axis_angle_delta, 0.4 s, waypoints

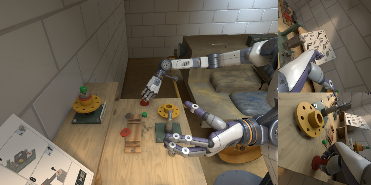R 638 -333 45, 53 -7 -84, 13 99 0, 21, tips 15 25 124, 21 55 125, 4 66 125, -13 64 122, -27 58 110. L 566 207 370, 86 -49 15, -51 -84 15, 96, tips 15 12 123, 21 -106 124, 4 -106 125, -13 -107 122, -28 -104 102. Base. Camera 647 511 658, 4 -83 -56, -100 -2 -4

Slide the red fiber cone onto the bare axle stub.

right position: -0.3 0.6 3.1; rotation: 0.84 0.24 0.49 0.3; gripper: 0.7; thumb: 0.1 1.0 -0.1; index: 0.0 -0.4 -0.1; middle: 0.0 -0.5 -0.1; ring: 0.0 -0.1 0.0; little: 0.0 -0.2 0.0
